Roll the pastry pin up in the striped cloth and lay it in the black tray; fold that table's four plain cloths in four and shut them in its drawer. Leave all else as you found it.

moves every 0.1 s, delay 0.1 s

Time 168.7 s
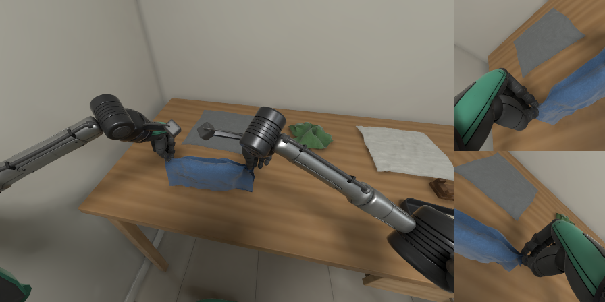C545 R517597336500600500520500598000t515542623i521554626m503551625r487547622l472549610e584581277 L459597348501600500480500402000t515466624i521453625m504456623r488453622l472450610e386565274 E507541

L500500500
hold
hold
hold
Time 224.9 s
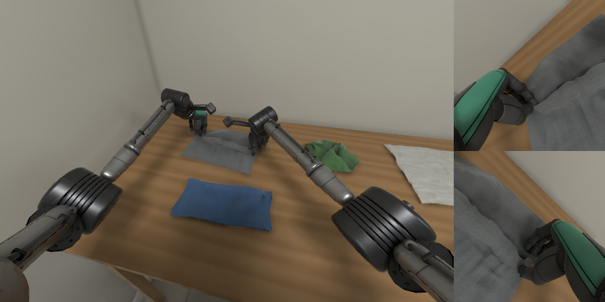C541 R526618389500600500517500599027t514524625i521566625m504566625r487565622l473567609e558572287 L476608403500600501469501405000t511453621i521449625m502445626r487453622l473451609e435574303 E509535

R501504500t503528490i499485495m500492497l500496500
Rt501515495i500491498m500495499r500497500l500497500
R500502499t500503500i500497500r500497500l500497500
R500503499t500498501i500499500m500500501l500497500
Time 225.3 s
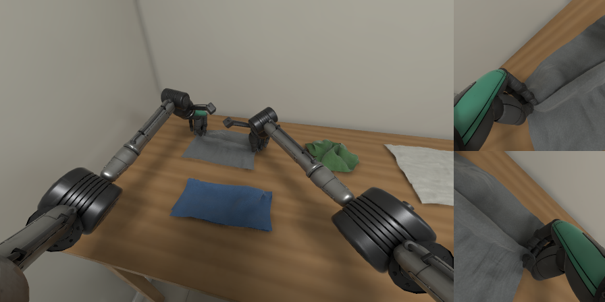C541 R526618389500600500517500599000t517543620i521557623m504559623r487560622l472562609e558572287 L476608403500600501469501405000t511453621i521449625m502445626r487453622l473451609e435574303 E509535

Rt499497502i500499501r500497500l500497500
R500504500t499496502i500500501m500500501r500497500l500497500
Rt499495502i500501501
R500505499r500498500l500498500
Rt500496501m500500501
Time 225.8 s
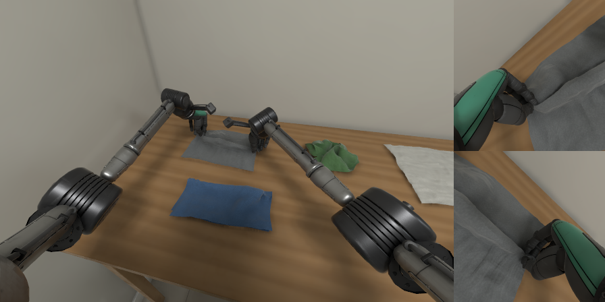C541 R526618390500600501517499599003t516539622i520556624m504559624r487555622l472557609e558572287 L476608403500600501469501405000t511453621i521449625m502445626r487453622l473451609e435574303 E509535

Rt500496501
Rt500495502
Ri501502501m500501501
hold
Rr500499500l500499500
R500505499m500500501
hold
Rt500501500i500499500m500499500
R500504499t501509497i499494498m500497499r500499500
R500503499t502516494i499490497m500495498l500499500
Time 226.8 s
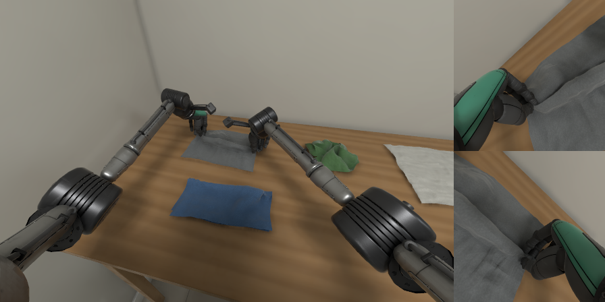C541 R526618389500600501517499599004t516538623i521556624m504557625r487554622l472555609e558572287 L476608403500600501469501405000t511453621i521449625m502445626r487453622l473451609e435574303 E509535

R500502499t502516493i499491497m500495498
Rt502516494i500491497r500499500
Ri500490497l500499500
Rm500497499r500499500
R499502500t502516493i499489496m501496499r500498500l500498500
